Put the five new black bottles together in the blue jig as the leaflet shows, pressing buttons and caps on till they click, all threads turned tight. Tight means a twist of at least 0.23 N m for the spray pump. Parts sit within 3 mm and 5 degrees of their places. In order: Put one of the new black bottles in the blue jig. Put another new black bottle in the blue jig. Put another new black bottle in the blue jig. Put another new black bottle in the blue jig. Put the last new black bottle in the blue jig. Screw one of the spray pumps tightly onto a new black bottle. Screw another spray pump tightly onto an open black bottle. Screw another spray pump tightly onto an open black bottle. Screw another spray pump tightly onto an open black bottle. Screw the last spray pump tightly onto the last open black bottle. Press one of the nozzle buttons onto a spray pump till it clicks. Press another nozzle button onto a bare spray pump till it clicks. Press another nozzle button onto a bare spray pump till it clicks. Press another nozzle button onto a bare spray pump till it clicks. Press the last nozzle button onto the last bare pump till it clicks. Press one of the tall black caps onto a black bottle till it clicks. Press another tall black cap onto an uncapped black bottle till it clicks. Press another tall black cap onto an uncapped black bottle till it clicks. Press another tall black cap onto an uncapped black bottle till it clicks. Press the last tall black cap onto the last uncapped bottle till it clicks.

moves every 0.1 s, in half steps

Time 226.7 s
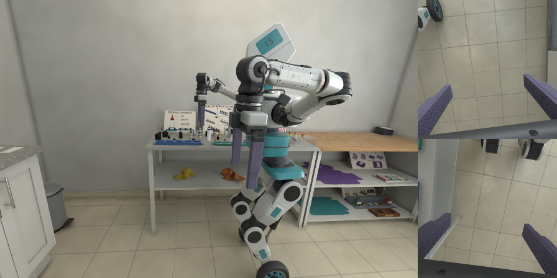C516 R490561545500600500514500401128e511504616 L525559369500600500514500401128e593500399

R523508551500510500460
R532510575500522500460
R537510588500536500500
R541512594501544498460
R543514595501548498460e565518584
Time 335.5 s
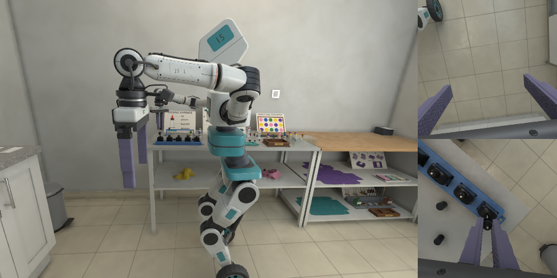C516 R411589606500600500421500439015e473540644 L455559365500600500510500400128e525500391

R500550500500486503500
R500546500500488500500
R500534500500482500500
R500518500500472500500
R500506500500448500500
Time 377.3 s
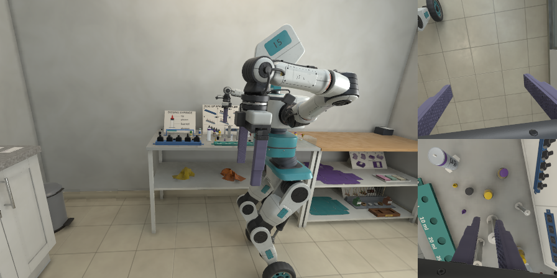C516 R541580665499600500531500595027e615525663 L529559372500600500510500400128e599500399

R586500559e573496471
R586500559e567498469
R587500560e561496467
R588500559e556500466
R587500557501500498500e547502469
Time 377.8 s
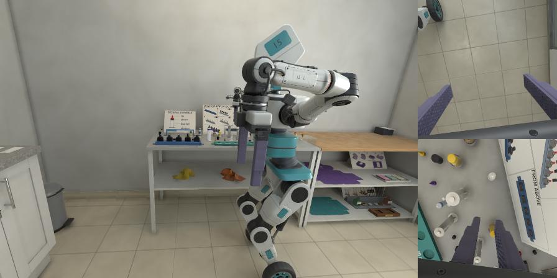C516 R565580682499600500531501595027e634524654 L529559372500600500510500400128e599500399

R586500559e540502472
R587502560e532504476
R587504560
R585514556
R584524555
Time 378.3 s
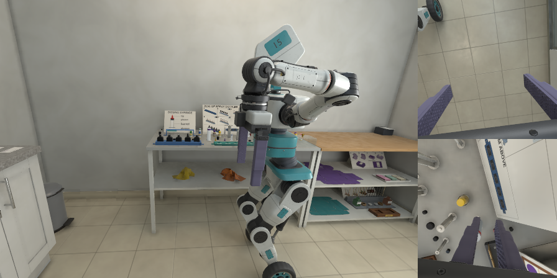C516 R589582698500600499531501595027e643525648 L529559372500600500510500400128e599500399

R578540553
R571556549e509524494
R554572538e507538497
R537582527
R519574514
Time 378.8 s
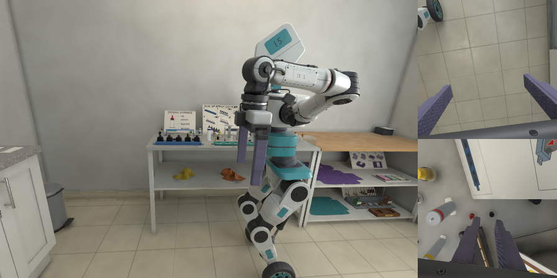C516 R606598710500600499531501595027e645532646 L529559372500600500510500400128e599499398

R506554505
R502526501
R500508500
hold
hold
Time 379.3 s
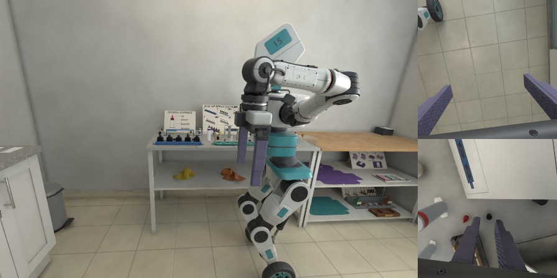C516 R607606711500600500531500595027e645534646 L529559372500600500510500400128e599500398

R498516503
R498532506
R498538506
R500534503
R500530500
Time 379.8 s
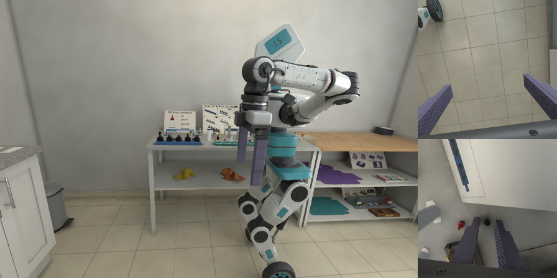C516 R606613712500600500531500595027e644537647 L529559372500600500510500400128e599500398

R499522502
R500512503
R500504500
hold
hold
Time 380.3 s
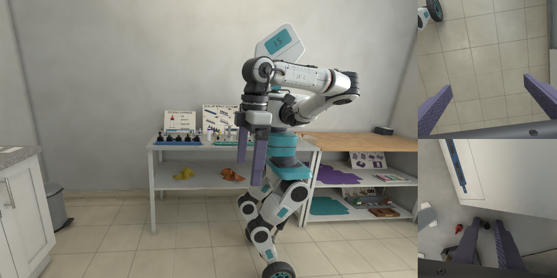C516 R606617712500600500531500595027e644538647 L529559372500600500510500400128e599499398

R502500501500500500473
hold
hold
hold
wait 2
R498494499
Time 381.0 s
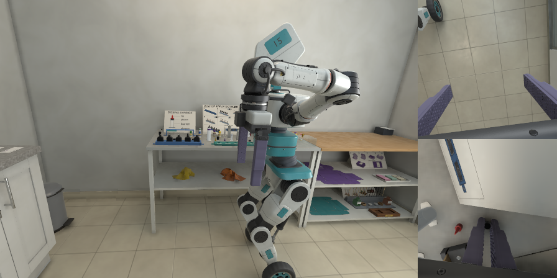C516 R606617712500600500531500595011e644538647 L529559372500600500510500400128e599500398

R498470499e503492500
R500442497e505482496
R493416493e508470496
R482404484e506460499
R465404473e502462497
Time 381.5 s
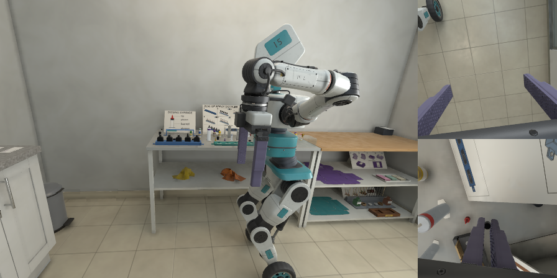C516 R604599710500600501531499595011e645532647 L529559372500600500510500400128e599500399

R452410463e496460502
R438432453e496476502
R426446442
R417466438
R415482434
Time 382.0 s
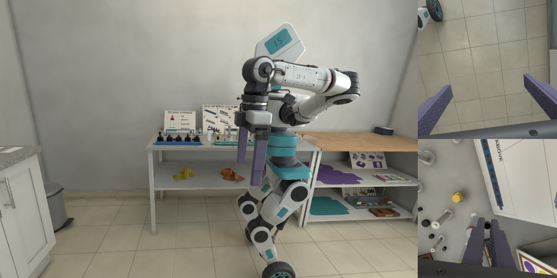C516 R587581696500600501531499595011e643524648 L529559372500600500510500400128e599499398

R413492433e475502521
R413498433
R410500433
R411500431
R413500433e449502533
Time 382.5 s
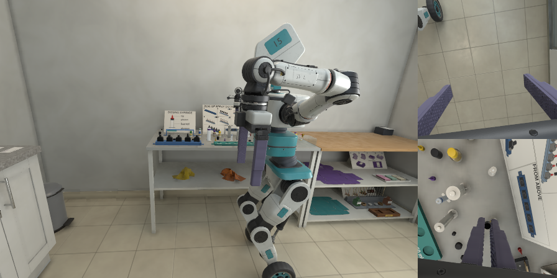C516 R563580677501600501531499595011e633523655 L529559372500600500510500400128e599500398

R413502433e437508536
R412500434
R412500434
R413500433
R413500433
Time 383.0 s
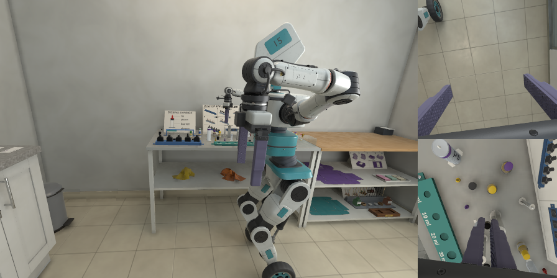C516 R539580658501600500531500595011e612524664 L529559372500600500510500400128e599499398

R413500433
R412500434
R412500434
R413502433
R413502433
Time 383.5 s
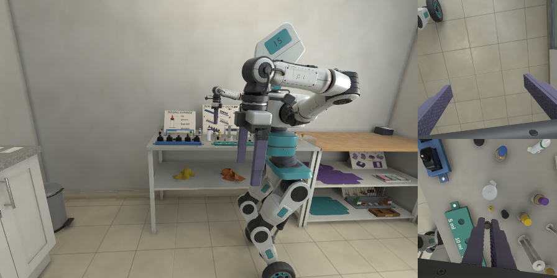C516 R515580639500600500531500595011e583529666 L529559372500600500510500400128e599499398

R413502433
R412502434
R412506434e399510462
R413514435e407506455
R420520440
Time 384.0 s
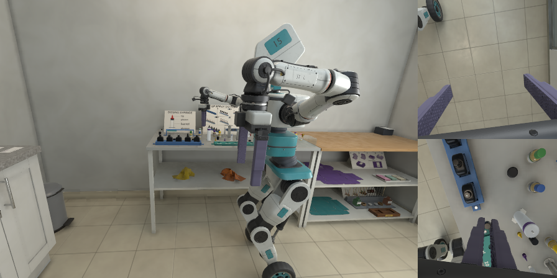C516 R491582620501600500531500595011e553534656 L529559372500600500510500400128e599500398

R441530455
R464532474
R485522490
R497508498
hold
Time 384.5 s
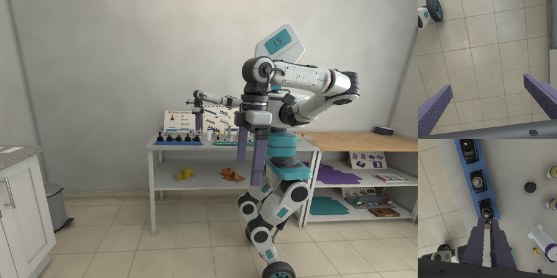C516 R482588613500600500531500595011e545537650 L529559372500600500510500400128e599500399

hold
R496522499
R491542499
R491542499
R496532499
